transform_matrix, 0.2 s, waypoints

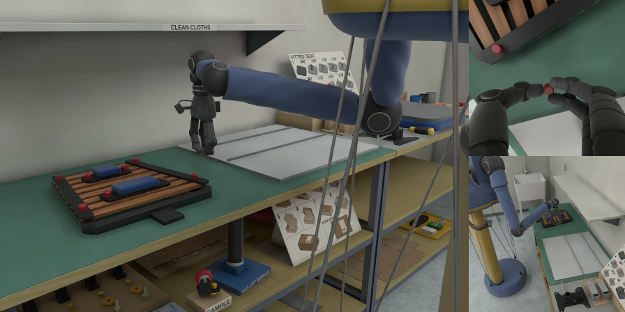R 563 -401 839, 0 -1 -100, 64 -77 1, 6, tips 0 -16 158, 15 13 160, -15 13 160. Base. Camera 82 763 1199, 30 -91 -28, -95 -32 0
matrix: 0.771 0.637 -0.003 0.563 0.637 -0.771 -0.012 -0.401 -0.010 0.007 -1.000 0.839; gripper: 0.006; thumb: 0.000 -0.016 0.158; index: 0.015 0.013 0.160; middle: -0.015 0.013 0.160
base: 0.000 0.000 0.000

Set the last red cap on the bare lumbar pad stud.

matrix: 0.771 0.637 0.000 0.581 0.637 -0.771 -0.004 -0.350 -0.002 0.003 -1.000 0.839; gripper: 0.003; thumb: 0.000 -0.014 0.157; index: 0.015 0.012 0.159; middle: -0.015 0.011 0.159
